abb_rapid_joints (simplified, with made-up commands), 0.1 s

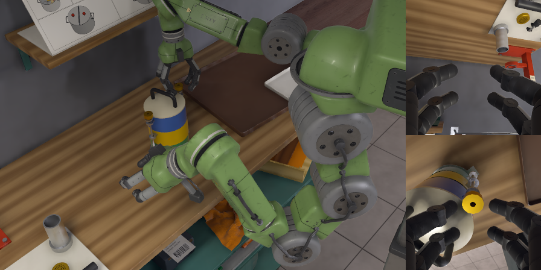R joints -13 31 63 14 127 144 -98, 607 -67 200, -6 4 -100, -58 -82 0, 34, tips 18 -25 146, 18 26 146, -18 25 146, -18 -25 146. L joints 39 -15 32 140 151 146 16, 421 322 277, 75 1 -67, -2 100 0, 35, tips 18 26 147, 18 -26 146, -18 -26 146, -18 26 146. Torso joints 742. Base. Camera -103 784 997, 45 -59 -67, -83 -56 -6
T_ROB_R: MoveAbsJ [-12.5,30.7,62.7,14.4,126.6,143.6,-97.9], v10, fine, tool0;
T_ROB_R: g_MoveTo 34.4;
T_ROB_R: Set_thumb [17.9,-24.8,146.1];
T_ROB_R: Set_index [18.4,25.6,146.3];
T_ROB_R: Set_middle [-18.4,24.6,146.5];
T_ROB_R: Set_ring [-18.4,-24.7,146.4];
T_ROB_L: MoveAbsJ [38.6,-15.4,32.2,139.8,150.6,146.5,16.0], v10, fine, tool0;
T_ROB_L: g_MoveTo 35.5;
T_ROB_L: Set_thumb [18.4,25.8,146.6];
T_ROB_L: Set_index [18.4,-25.7,146.5];
T_ROB_L: Set_middle [-18.4,-25.7,146.5];
T_ROB_L: Set_ring [-18.4,25.7,146.5];
Set_torso [742.0];
Set_base [0.0,0.0,0.0];

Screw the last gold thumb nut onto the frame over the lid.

T_ROB_R: MoveAbsJ [-12.6,31.0,63.0,13.3,123.6,145.1,-126.5], v60, fine, tool0;
T_ROB_R: Set_thumb [17.9,-24.9,146.1];
T_ROB_R: Set_index [18.4,25.5,146.4];
T_ROB_R: Set_middle [-18.4,24.9,146.5];
T_ROB_R: Set_ring [-18.4,-25.0,146.5];
T_ROB_L: MoveAbsJ [38.6,-15.4,33.4,139.3,149.8,147.7,15.4], v50, fine, tool0;
T_ROB_L: g_MoveTo 36.0;
T_ROB_L: Set_thumb [18.4,26.4,146.9];
T_ROB_L: Set_index [18.4,-25.8,147.0];
T_ROB_L: Set_middle [-18.4,-25.8,147.0];
T_ROB_L: Set_ring [-18.4,25.8,147.0];
Set_torso [738.4];
Set_base [0.1,0.1,0.0];
